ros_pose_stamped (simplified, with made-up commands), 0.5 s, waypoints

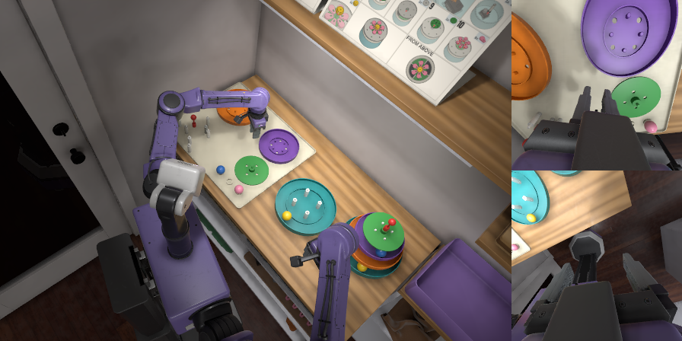R 370 -206 366, 0 0 -100, 0 -100 0, 94. L 520 468 95, 0 -1 -100, -12 -99 1, 23. Base. Camera 5 -383 1367, 29 45 -84, 90 -43 8
right_pose: {position: {x: 0.3702, y: -0.2061, z: 0.3659}, orientation: {x: -1.000, y: 0.000, z: 0.000, w: 0.001}}
right_gripper: {position: 0.0940}
left_pose: {position: {x: 0.5195, y: 0.4683, z: 0.0955}, orientation: {x: 0.998, y: -0.058, z: 0.000, w: 0.003}}
left_gripper: {position: 0.0235}
base: {forward: 0.0000, left: 0.0000, turn_left: 0.000}

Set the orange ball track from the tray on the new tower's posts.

right_pose: {position: {x: 0.3704, y: -0.2064, z: 0.3658}, orientation: {x: -1.000, y: 0.000, z: 0.000, w: 0.001}}
left_pose: {position: {x: 0.5297, y: 0.5860, z: 0.0560}, orientation: {x: 0.996, y: -0.094, z: 0.002, w: -0.001}}
